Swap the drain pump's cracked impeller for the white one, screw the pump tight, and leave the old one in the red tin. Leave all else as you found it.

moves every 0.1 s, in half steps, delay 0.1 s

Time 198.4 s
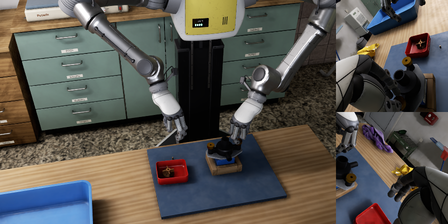C536 R498711522501600500550500413059t512513634i526588635m507589635r489543571e422609575 L556725526499600501560500580009t517461635i526438635m507435637r489457571e632615572

L501498503499376497500
L500500504499378497500e409516472
L498502504499378497500
L497500501499378497500e395524479
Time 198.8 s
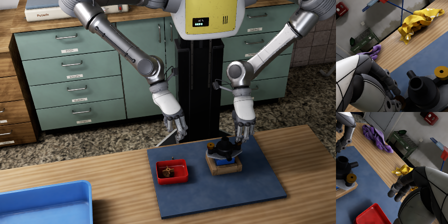C536 R498711522500600500550500413059t512513634i526588635m507589635r489543571e422609574 L556725526498600500475499597007t517461635i526438635m507438636r489457571e620616568

L498500504501376498500
L498500504501384498500e415538488
L498510504502426496500
L498516504501480498500
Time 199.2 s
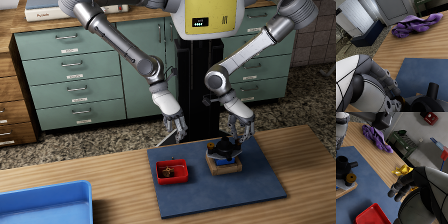C536 R498711522501600500550500413059t512513634i526588635m507589635r489543571e422609574 L556725526499600500411499546007t517461635i526438635m507438636r489457571e602622565

L500514504500546500500
L500512504500596500500e547484504
L500512504500620500500m500498502e565478508
L500512504502624501500e583484513
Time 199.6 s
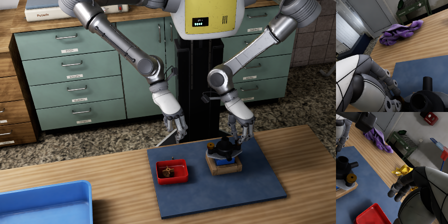C536 R498711522501600500550500413059t512513634i526588635m507589635r489543571e422609574 L556726526500600499436501577005t517460635i526438635m507440634r489457571e604621565

L502512505502626501500e598494518
L505512504501626503500t500501500m500496503e598502522
L505512504501626503500m500495503e593510524
L505512504502626501500m500494503e580520522
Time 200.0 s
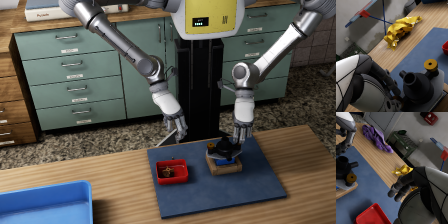C536 R498711522500600500550500413059t512513634i526588635m507589635r489543571e422609574 L555726526500600500520500598005t517461634i526438635m506441634r489457571e622616569

L507510503500626500500m500493504e560528517
L505510503499626502500m501492504
L506510501501624503500m501491505
L506510501502624501500e484558486
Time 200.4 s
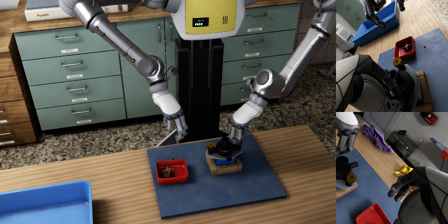C536 R498711522500600500550500413059t512513634i526588635m507589635r489543571e422609574 L555726527501600499589500545005t517461634i526438635m506442634r489457571e634618572

L505512498502626501500m501490505
L504508500502618501500m501488505
L504498502502574501500
L501490503503522499500i499501500m501487505
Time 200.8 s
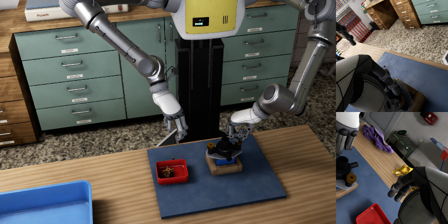C536 R498711522500600500550500413059t512513634i526588635m507589635r489543571e422609574 L556726526500600499593500464004t517460634i526437635m507441634r489457571e627628569

L502490505501458498500m501488505
L501494507500408500500
L502496505499382502500m500497501
L497498501499378502500m499499500
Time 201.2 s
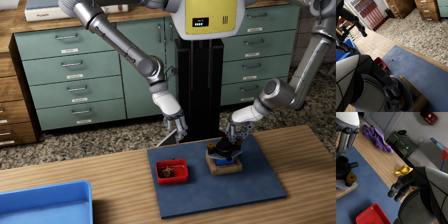C536 R498711522500600500550500413059t512513634i526588635m507589635r489543571e422609574 L556725527500600501600500503010t517461634i525438635m508432638r489457571e631624570

L498498499498378499500m499502499
L498498499498378499500m499506497e473464496
L499498502498376499500m500507497
L501500503499378497500m500505498e448508480
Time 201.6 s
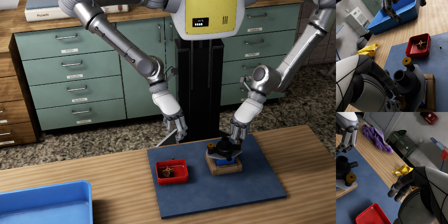C536 R498711522501600500550500413059t512513634i526588635m507589635r489543571e422609574 L556725526499600501560500580009t517461634i525438635m507434637r489457571e632615572

L501498503497378496500
L501502503499378497500e409520472
L499504502499378497500
L497502501500386496500e401522480
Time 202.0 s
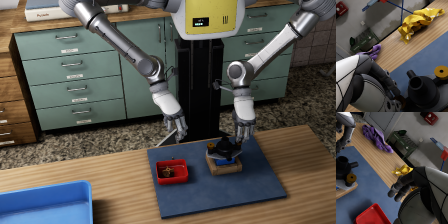C536 R498711522500600500550500413059t512513634i526588635m507589635r489543571e422609574 L556725526498600501474499597007t517461634i525438635m507438635r489457571e620617568

L496500505500426496500
hold
hold
hold
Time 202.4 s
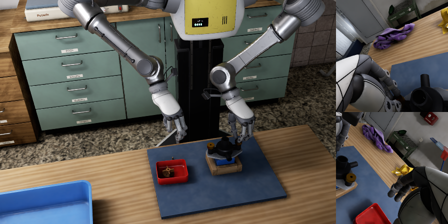C536 R498711522501600500550500413059t512513634i526588635m507589635r489543571e422609574 L556725527500600500436500577007t517461634i525438635m507438635r489457571e607620565

L502506501
L499514502500508500500
L500512500500550500500
L501510503502596501500e564494510
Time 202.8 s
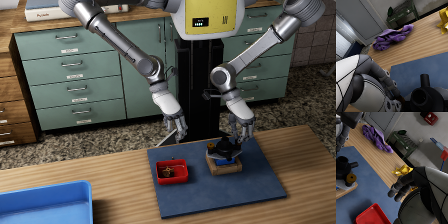C536 R498711522501600500550500413059t512513634i526588635m507589635r489543571e422609574 L556726526500600500440501580006t517461634i525439635m507439635r489457571e607620565

L502510505502620501500i501498501e589490518
L499510506501624503500i502497501e594498522
L502508505501626503500i501499500m500497502e590506525
L506508505502624501500m500496502e577512523
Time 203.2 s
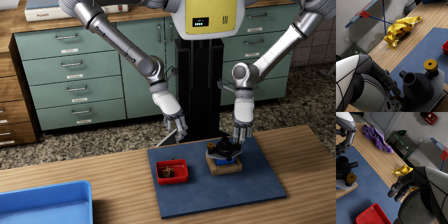C536 R498711522500600500550500413059t512513634i526588635m507589635r489543571e422609574 L555726526501600500520500598005t517461634i526438636m507441634r489457571e622617569

L510508502502624501500i500501500m500495503e560526517
L509508500501624503500m501494503
L510508498501626503500
L507508499501626503500m501492504
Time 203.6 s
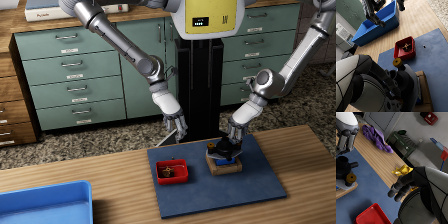C536 R498711522500600500550500413059t512513634i526588635m507589635r489543571e422609574 L555726527501600500589499546005t517461634i526438636m506442633r489457571e634618572

L504508497502626501500m501491504
L503508499502616501500
L502506501502574501500i499501500m501490505
Lm501489505
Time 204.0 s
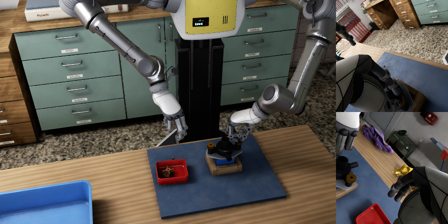C536 R498711522500600500550500413059t512513634i526588635m507589635r489543571e422609574 L556726526500600499593500464004t517460634i526437636m507441634r489457571e625626568

L504508506501506498500i499502499
Lt500502501m501489505
L505506504t499504501i500501499m501487505
L505498504t499508501i500496499m500482505
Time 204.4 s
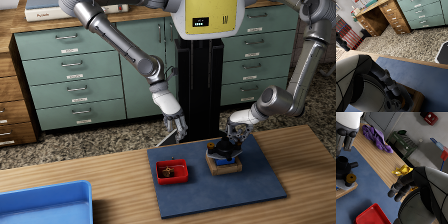C536 R498711522500600500550500413059t512513634i526588635m507589635r489543571e422609574 L556726526500600499591500459005t517460634i525438635m507440634r489457571e622627567

L504488506502494501500t498513500i500491499m500477504
L502482505502460501500t498512500i499488500m500474503
L500480504500422500500t499507499i500492500m500485499
L499484502498400499500t500502500i500496501m499492499
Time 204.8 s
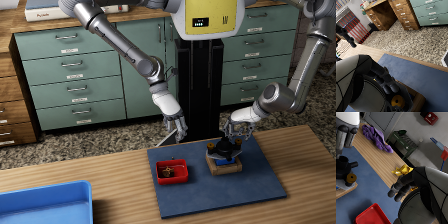C536 R498711522501600500550500413059t512513634i526588635m507589635r489543571e422609574 L556724526500600501597500477033t515473635i525427635m508419638r489457571e625624568

L498492499498394499500m498496499
L498500499500396500500t500499500m498497500
L497500501499396502500i500501500m499504500
L501498503497396501500m500510499
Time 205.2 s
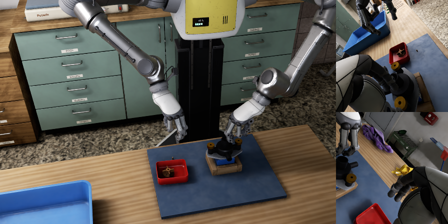C536 R498711522500600500550500413059t512513634i526588635m507589635r489543571e422609574 L556723526500600501587499550037t515473634i525425636m506415636r489457571e634616573

L502496505498398499500m501510499e463484489
L502498505498396499500e455500483
L499500502499396497500m500503500
L501502503499396497500
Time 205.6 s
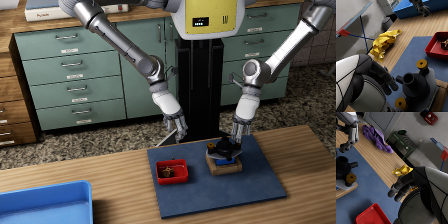C536 R498711522500600500550500413059t512513634i526588635m507589635r489543571e422609574 L556723526499600501528500596031t515473634i525426635m507425635r489457571e629613571

L499502502499404497500e420510478
L500518504499440497500
L500530504499478497500
L501530503
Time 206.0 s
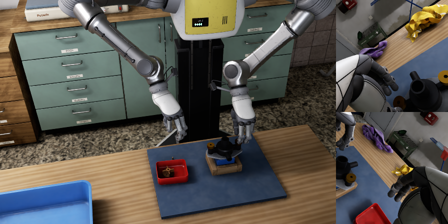C536 R498711522501600500550500413059t512513634i526588635m507589635r489543571e422609574 L556725527499600500474499597030t515473634i525426635m507426636r489457571e617616567

L502520501
L501510503
hold
hold
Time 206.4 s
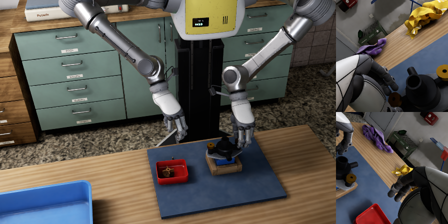C536 R498711522500600500550500413059t512513634i526588635m507589635r489543571e422609574 L556729526500600500474500597030t515473634i525426635m507426636r489457571e615620567

hold
hold
hold
L503498504
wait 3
Lt501497500i500504500m500504500
L504498502500498500500t501495500i500505500m500505500
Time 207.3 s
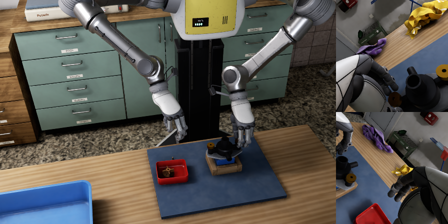C536 R498711522501600500550500413059t512513634i526588635m507589635r489543571e422609574 L556729527500600500474500597030t515473634i525426635m507426636r489457571e616620567

Li500505500m500506500
L501498503500506500500t501496500i500505500m500506500
L501498503500538500500t500495499i500503499m500503499e526496506
L503500504499574502500t502481494i499509497m500508496r500499497e551492513
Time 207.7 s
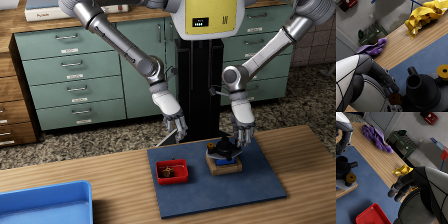C536 R498711522501600500550500413059t512513634i526588635m507589635r489543571e422609574 L556729527500600500475500597021t515469634i525431636m507432636r489457571e616620567

L505500503499592502500t503469487i498515494m499514492r500500497
L505498503499590502500t504466485i498516494m499515492r500500497
L505498503500558500500t504466486i497518494m500516493r500500497
Lt503467486r500500497
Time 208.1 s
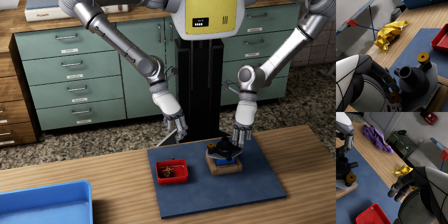C536 R498711522500600500550500413059t512513634i526588635m507589635r489543571e422609574 L556729527500600500532500595016t516465633i526432635m506433634r489457569e628619570

Lt503468486i497519493r500500497
L501498503499502502500t503468486i497519493r500499497
Lt503469487i497518494r500499497
Lt503470488i496517494m499515493r500499497
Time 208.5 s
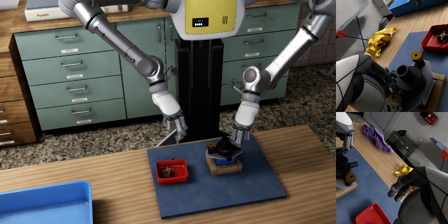C536 R498711522501600500550500413059t512513634i526588635m507589635r489543571e422609574 L556729527500600500541500591016t516465634i527432635m507433635r489456565e630619571

Lt503471488i497517494r500499497
Lt502472489
Lt501485495i499509497m500508497r500499500
L501496503t500499500i499500500m501500500r500501502
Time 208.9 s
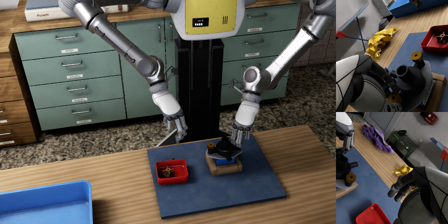C536 R498711522501600500550500413059t512513634i526588635m507589635r489543571e422609574 L556729527500600499541501591017t516466634i526432635m507433635r489455561e630620571

Lt500501500i500499500
Li500499500m500499500
L501494503t500500499
L501490503i500499500m500499500
L503476504t499504500i499496500m500495500
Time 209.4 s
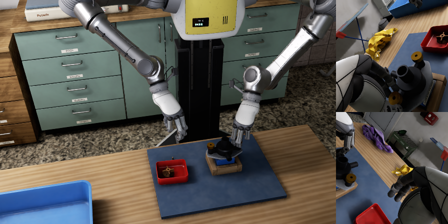C536 R498711522500600500550500413059t512513634i526588635m507589635r489543571e422609574 L556729527500600500541500591022t516468634i526430636m507430636r489456563e630619571

L505458503t499509500i499492499m500491499r500501504e493460506
L522444506t498511500i500490499m500488499r500501506
L550436511t498511500i500490500m500489500r500501506
L575438514t498510500i500490500m500490500r500500504e570456544
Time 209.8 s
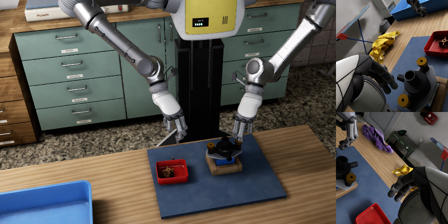C536 R498711522501600500550500413059t512513634i526588635m507589635r489543571e422609574 L559719527500600499542501591040t514477634i526421635m507420635r489457568e631611573

L589444513t499508500i500492500m500493500e583468553
L584456513i500495500m500496500r500500502e579480553
L569468513r500500501e563488545
L546482511t500501500
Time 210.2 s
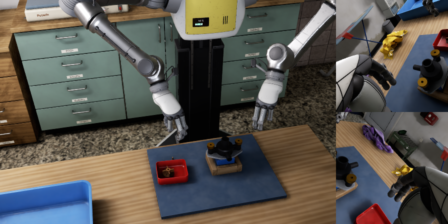C536 R498711522500600500550500413059t512513634i526588635m507589635r489543571e422609574 L576709530500600499542501591058t513486634i526411635m507412635r489457571e648604584

L520492505
hold
hold
hold
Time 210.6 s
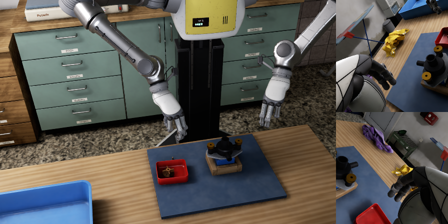C536 R498711522500600500550500413059t512513634i526588635m507589635r489543571e422609574 L580707530500600500542501591059t513487634i526411635m507411635r489457571e653603588

hold
hold
L501498503
hold
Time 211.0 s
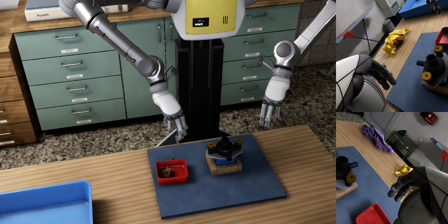C536 R498711522500600500550500413059t512513634i526588635m507589635r489543571e422609574 L580707531500600500542500591059t513487634i526411635m507411635r489457571e653603588

hold
hold
hold
hold
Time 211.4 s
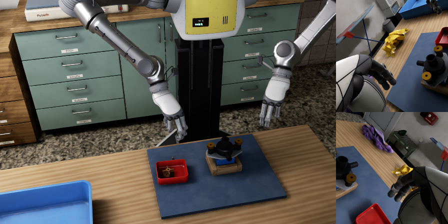C536 R498711522500600500550500413059t512513634i526588635m507589635r489543571e422609574 L580707530500600500542500591059t513487634i526411635m507411635r489457571e653602588

done
